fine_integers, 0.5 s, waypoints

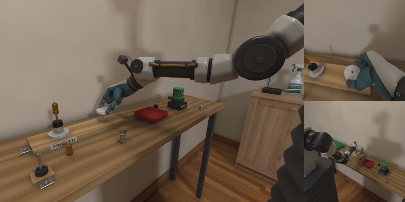R 679 -159 872, 27 54 -80, 89 -45 0, 33, tips 16 14 124, 15 77 125, 6 45 63, -10 43 56, -22 41 51. Base. Camera 304 264 1068, 37 -88 -28, -92 -40 4
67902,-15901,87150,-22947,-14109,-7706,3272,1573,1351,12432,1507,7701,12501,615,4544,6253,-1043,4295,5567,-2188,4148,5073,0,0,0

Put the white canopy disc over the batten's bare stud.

68197,-15170,86326,-22944,-14104,-7712,1718,1671,3441,12109,1722,5660,12110,618,4467,6319,-1067,4328,5546,-2145,4144,5069,6,-8,0
